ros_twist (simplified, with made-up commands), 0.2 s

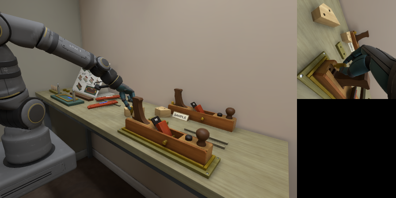R 415 -145 111, 0 -41 -91, 100 -1 1, 2, tips 13 30 104, 13 53 105, 5 38 53. Base. Camera -36 -632 335, 73 63 -27, 66 -75 3

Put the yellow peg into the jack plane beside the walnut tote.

twist: {linear: {x: -0.002, y: -0.027, z: -0.028}, angular: {x: 0.00, y: 0.00, z: 0.00}}
gripper: {position: 0.000}
thumb: {thumb_x: 0.000, thumb_y: 0.000, thumb_z: 0.000}
index: {index_x: 0.000, index_y: 0.000, index_z: 0.000}
middle: {middle_x: 0.000, middle_y: 0.000, middle_z: 0.000}
cmd_vel: {linear: {x: 0.000, y: 0.000}, angular: {z: 0.00}}
